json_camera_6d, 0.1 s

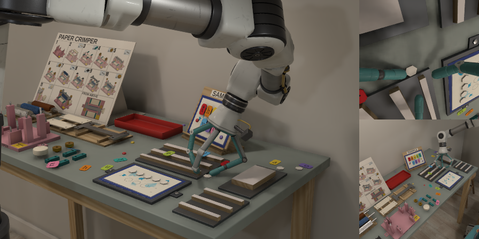R 44 150 1266, -42 88 23, -90 -38 -21, 46, tips 0 -29 168, 26 15 167, -26 14 167. Base. Camera 510, 0 -96 -29
{"arm": {"position": [0.044, 0.150, 1.266], "rotation": [0.096, 0.292, -0.952, -0.901, -0.380, -0.208], "gripper": 0.046, "thumb": [0.000, -0.029, 0.168], "index": [0.026, 0.015, 0.167], "middle": [-0.026, 0.014, 0.167]}, "base": [0.000, 0.000, 0.000]}

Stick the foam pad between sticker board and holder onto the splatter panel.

{"arm": {"position": [0.038, 0.152, 1.259], "rotation": [0.097, 0.291, -0.952, -0.900, -0.382, -0.209], "gripper": 0.046, "thumb": [0.000, -0.029, 0.167], "index": [0.026, 0.015, 0.167], "middle": [-0.026, 0.014, 0.167]}, "base": [0.000, 0.000, 0.000]}
